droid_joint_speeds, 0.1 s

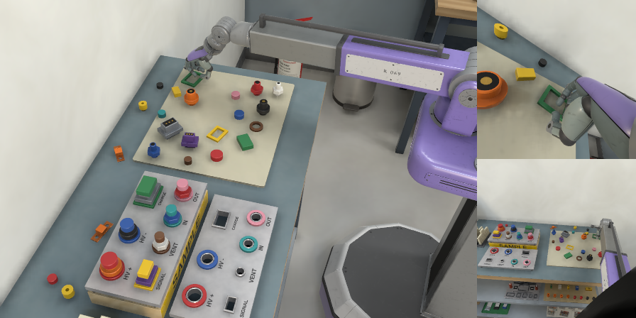R joints 4 85 248 -2 -53 4, 871 -45 23, -8 1 -100, 99 -12 -8, 0, tips 17 34 104, 19 62 105, 7 36 86, -9 31 78, -18 32 70. Torso joints 696. Base. Camera 230 1204 1086, 25 -64 -72, -93 -38 1

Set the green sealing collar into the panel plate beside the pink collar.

[0.00, -0.05, 0.004, 0.00, 0.05, 0.00, 1.00, 0.000, 0.000, 0.000, 0.000, 0.000, 0.000, 0.000, 0.000, 0.000, 0.000, 0.000, 0.000, 0.000, 0.000, 0.000, 0.000, 0.000, 0.000, 0.00]
